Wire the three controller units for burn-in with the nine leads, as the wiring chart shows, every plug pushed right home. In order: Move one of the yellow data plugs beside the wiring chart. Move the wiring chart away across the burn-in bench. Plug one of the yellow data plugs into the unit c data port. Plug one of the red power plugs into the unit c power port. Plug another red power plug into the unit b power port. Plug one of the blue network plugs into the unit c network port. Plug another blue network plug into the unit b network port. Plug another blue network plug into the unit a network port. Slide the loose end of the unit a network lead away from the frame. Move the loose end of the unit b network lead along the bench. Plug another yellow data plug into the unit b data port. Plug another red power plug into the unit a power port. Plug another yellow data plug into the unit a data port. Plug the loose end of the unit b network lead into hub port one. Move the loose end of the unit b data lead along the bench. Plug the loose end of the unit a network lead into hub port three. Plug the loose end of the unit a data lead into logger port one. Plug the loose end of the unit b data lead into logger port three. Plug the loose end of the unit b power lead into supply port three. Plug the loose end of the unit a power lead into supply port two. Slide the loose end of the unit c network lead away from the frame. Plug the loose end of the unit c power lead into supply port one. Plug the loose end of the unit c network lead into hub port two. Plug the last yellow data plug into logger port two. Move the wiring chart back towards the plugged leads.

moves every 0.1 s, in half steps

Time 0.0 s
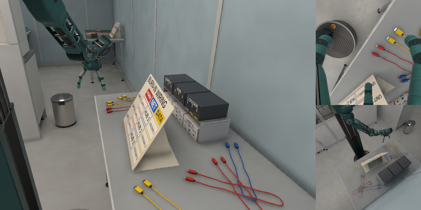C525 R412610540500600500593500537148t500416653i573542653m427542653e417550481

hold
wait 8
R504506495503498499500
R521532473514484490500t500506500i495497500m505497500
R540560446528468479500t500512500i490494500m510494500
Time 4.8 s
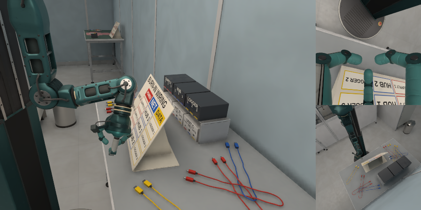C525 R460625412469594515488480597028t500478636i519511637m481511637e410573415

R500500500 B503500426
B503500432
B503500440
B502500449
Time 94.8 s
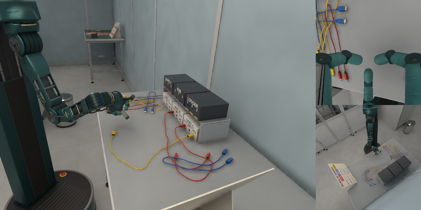C525 R460634501530580552461560431026t500479637i518511636m482511636e382627483

hold
hold
B503500499
B510500497
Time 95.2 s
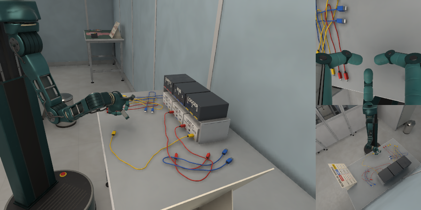C525 R460634500530580552461560431026t500479637i518511636m482511636e382627483

B521500494
B533500491
B544499487
B553499484
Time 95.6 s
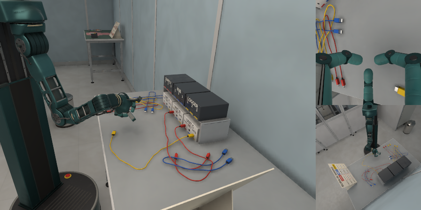C525 R472634493531580552459560431026t500479637i518511636m482511636e393627477

B560499484
B565499484
B568499482
B569499482
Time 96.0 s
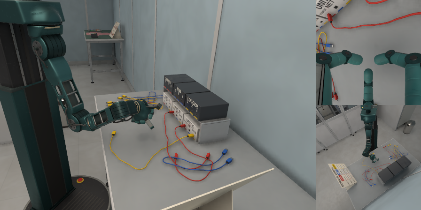C525 R496634477533580550456560433026t500479637i518511636m482511636e416627464

B569499482
B566499483
B561499484
B553499487
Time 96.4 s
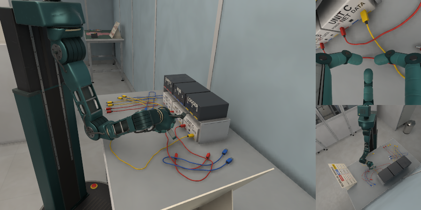C525 R520635458536580549453560436026t500479637i518511636m482511636e440627450

B545499489
B535499492
B525499495
B513500498
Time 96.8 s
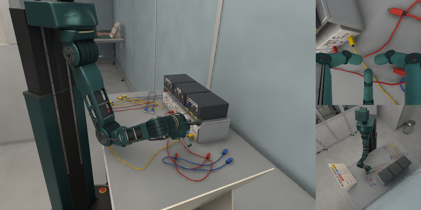C525 R533635447537580547451560437026t500479637i518511636m482511636e453627441

hold
hold
hold
hold
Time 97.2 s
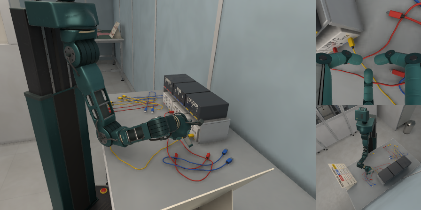C525 R533634447537580547451560437026t500479637i518511636m482511636e454627441

hold
R521486455493502486500
R541474418485502474500
R574484420487502477500
